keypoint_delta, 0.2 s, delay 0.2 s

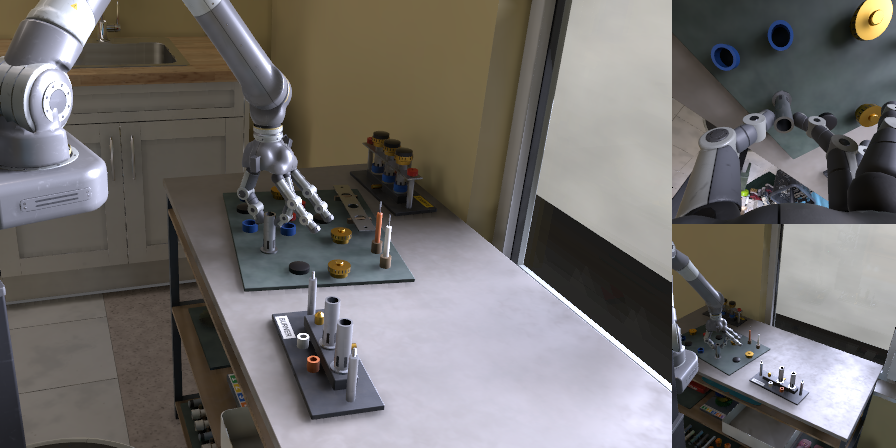R -103 667 1475, 5 100 -2, 91 -5 -41, 22, tips 0 -24 176, 30 123 158, 0 21 178, -30 121 161. Base. Camera 759, 3 42 91, 100 -6 0

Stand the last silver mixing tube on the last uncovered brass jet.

R509471473516499494485501508t500514495i500487510m500479492r500489509 B500500500
